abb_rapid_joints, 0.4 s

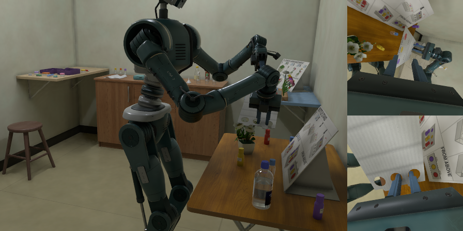R joints 45 24 -41 92 -113 96 -43, 482 -79 252, -4 42 -90, 100 -2 -5, 21. L joints 38 45 -18 114 -90 88 56, 449 167 398, 20 -69 -70, 10 -70 71, 38. Torso joints 471. Base. Camera 542 -1322 576, -32 91 -25, 94 33 2
T_ROB_R: MoveAbsJ [45.2,23.8,-40.9,91.5,-112.8,95.7,-42.6], vmax, fine, tool0;
T_ROB_R: g_MoveTo 20.9;
T_ROB_L: MoveAbsJ [37.5,44.9,-17.7,113.7,-90.5,88.0,55.6], vmax, fine, tool0;
T_ROB_L: g_MoveTo 37.5;
Set_torso [470.9];
Set_base [0.0,0.0,0.0];

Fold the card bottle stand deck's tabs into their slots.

T_ROB_R: MoveAbsJ [45.1,23.8,-40.9,91.5,-112.8,95.7,-42.6], vmax, fine, tool0;
T_ROB_R: g_MoveTo 0.0;
T_ROB_L: MoveAbsJ [20.5,40.9,-7.5,109.8,-83.4,77.0,38.9], vmax, fine, tool0;
Set_base [-0.2,0.1,0.0];
